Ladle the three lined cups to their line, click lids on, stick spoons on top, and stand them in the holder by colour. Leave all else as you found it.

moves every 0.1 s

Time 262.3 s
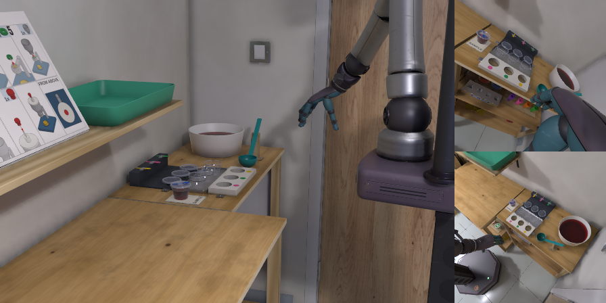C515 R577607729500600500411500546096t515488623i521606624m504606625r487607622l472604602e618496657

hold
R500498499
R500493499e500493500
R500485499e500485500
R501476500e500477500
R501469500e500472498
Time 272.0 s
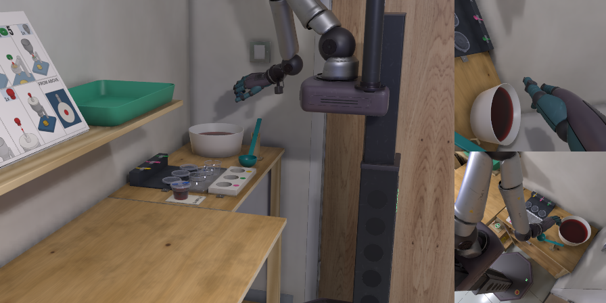C515 R523602806484580557403478505000t564596580i523580605m505584611r487579606l468568591e540480765

R487497466493489510500e485509494
R492497477495492507500e490506496
R496498486e494503498
hold
hold
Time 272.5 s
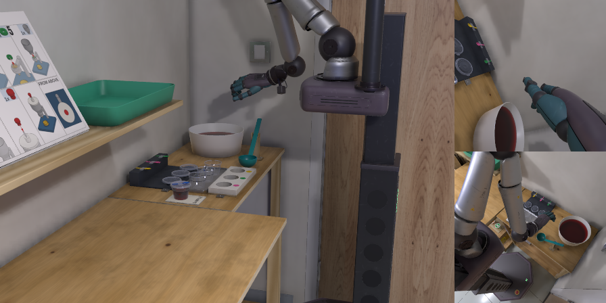C515 R520601798473582551404470498000t564596580i523580605m505584611r487579606l468568591e536482763

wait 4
R502499500
hold
hold
R503504503
R504511506
R506523514
R508534520
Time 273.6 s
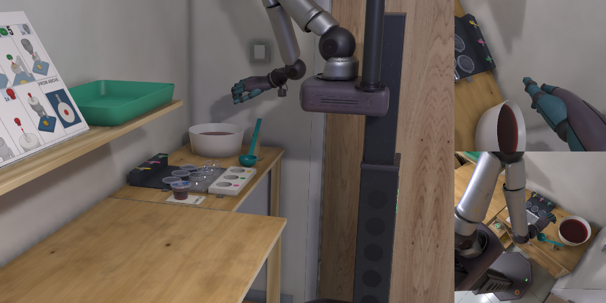C515 R521605800474582551404471498000t564596580i523580605m505584611r487579606l468568591e534486767

R510544526499500500500
R511548530
R512548531
R512545531
R511540529
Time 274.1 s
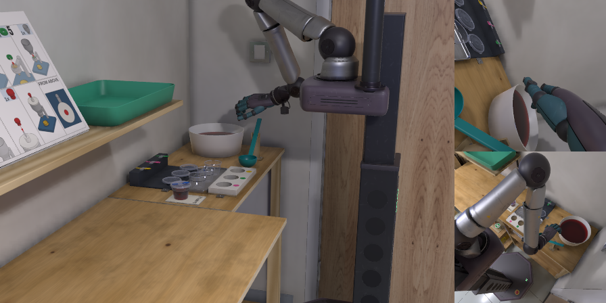C515 R525624812474582550404471498000t564596580i523580605m505584611r487579606l468568591e530506783

R509534526
R507526520
R506518514
R504510507
hold
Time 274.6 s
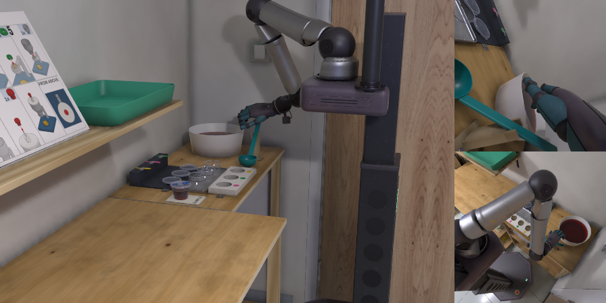C515 R527633819473582550404470498000t564596580i523580605m505584611r487579606l468568591e531517790

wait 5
R500499499
hold
hold
R501502502
R502506505
R503512510
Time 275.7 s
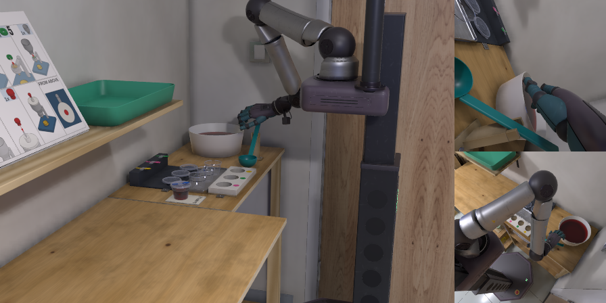C515 R527633820474582550404471498000t564596580i523580605m505584611r487579606l468568591e531518790

R504516514
R504517515501500501500
R505516514
R504512510
R503508506
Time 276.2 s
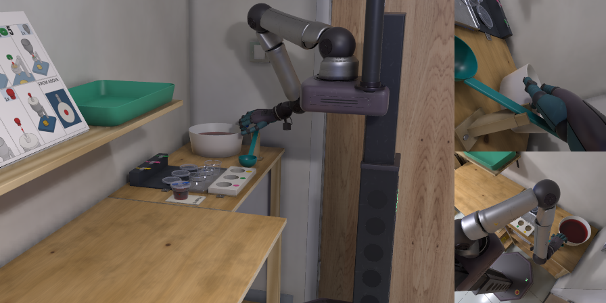C515 R528640825473582551405470498000t564596580i523580605m505584611r487579606l468568591e533525794

R502504503
hold
hold
hold
Ri499487493m500486492r500486492l502490493
hold
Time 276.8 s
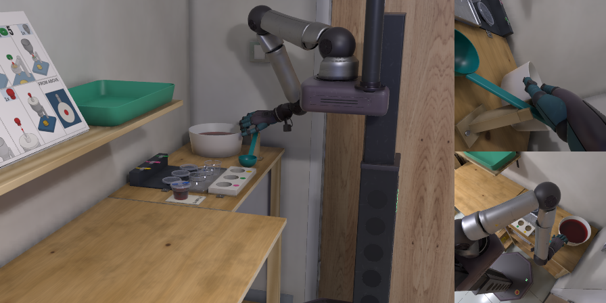C515 R528641826473582551405470498000t564596580i523580605m505584611r487578606l468568591e533526795

Ri500488492m500486492r501487492l501490493
Ri500490491m500488490r501489490l501492492
Ri500491491m500489490r501491490l501493492
Ri500492490m500491489r500492489l501494491
Ri500494490m500493489r500494489l500495491
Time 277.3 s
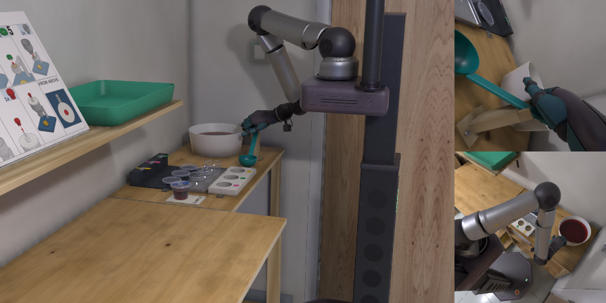C515 R528641826473582551405470498000t564596580i522559589m505560593r488556588l471552576e533526795

Ri500494490m500494489r500494489l500496491
Ri500494489m500493488r500494489l500496491
Ri500500501m500493488r500494488l500496491
Rm500494488r500495488l500497491
Ri500500499m501500500r500500501l500500501
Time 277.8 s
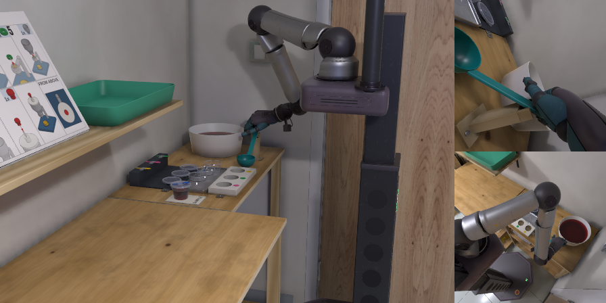C515 R528641826473582551405470498000t564596580i522554581m505550574r488547570l471545561e533526795

Rt498501500i500499499m500500499r500501500l500500501
Rt497501500i500499498m500500499r500500499l500501500
Ri500499497m500500498r500500498l500500499
Rt497501499m500500497r500500498l500500499
Rt496502499m500500497r500500498l500500499
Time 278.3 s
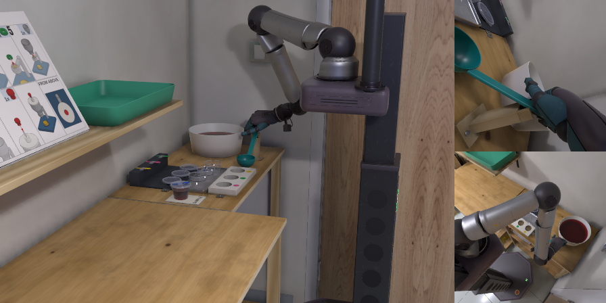C515 R528641826473582551405470498000t562597580i522553578m505550573r488547569l471546562e533526795

Rt495502499i500499496m500500496r500500497
Rt495502499m500500496r500500497
Ri500499497m500500496r500500497l500500499
Ri500499497m500500497r500500497
R500498498t498501500i500499497m500500497r500500497l500500499
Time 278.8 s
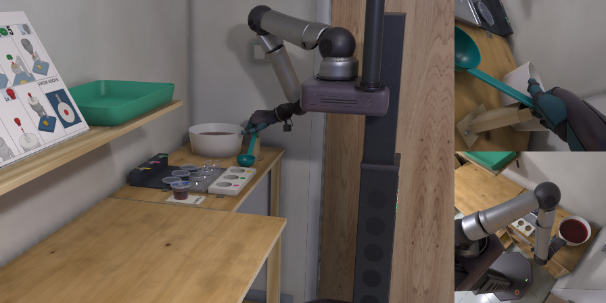C515 R528641826473582551405470498000t555600578i522551572m505550566r488547564l471546560e533526795

R500497497i500500497m500500497r500500497l500500499
R499493494i500500497m500501497l500500499
R499489492i500500497m500501497r500500497l500500499
R499483491i500500497m500501497l500500499
R499476491500500499500i501500497l500500499
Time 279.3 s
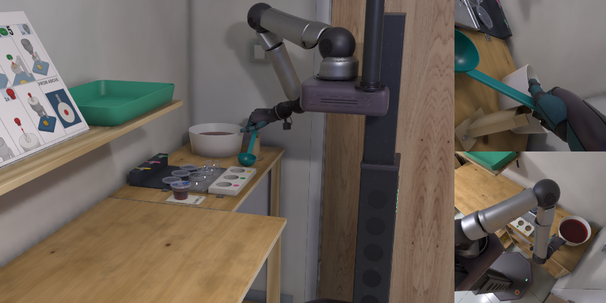C515 R528638824473582551405470498000t554600578i522551568m505550563r488547560l471546559e532524793

R499468493m500500497r500500498
R499462495t502499500l500500499
R500460497t504498501i500500498
R501462498t507497501m500501497r499500498
R501470499t509496502i500500498l500500499
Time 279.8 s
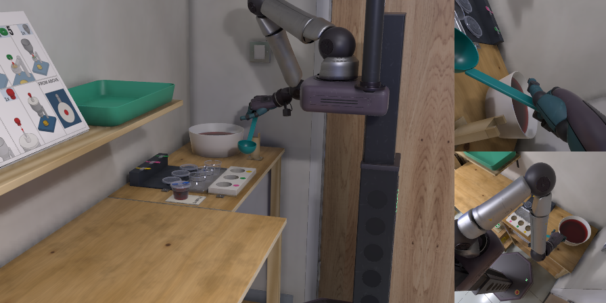C515 R527624822474582551404471498000t557599578i523550566m505548562r488546559l471546557e533510788

R501478499i500500497m500501497
R500487500r500501498
Rm500501497l500500499
Ri500500497r500501498
Rr500501498
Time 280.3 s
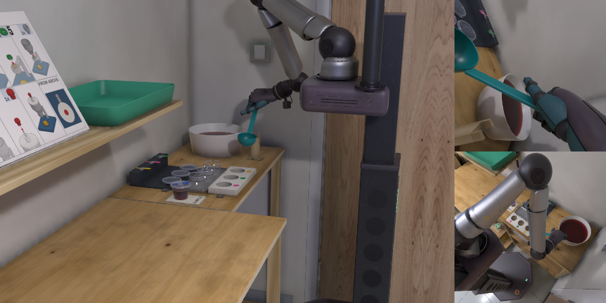C515 R527619822474582551404471498000t564596579i523549565m505548561r487546557l471546556e534504785

Rm500501497r500501497l500500499
Ri500500497
R502499500
R502498502500502500500m500501497r500501497l500500499
R504496504500506499500i500500497
R505493508501511498500
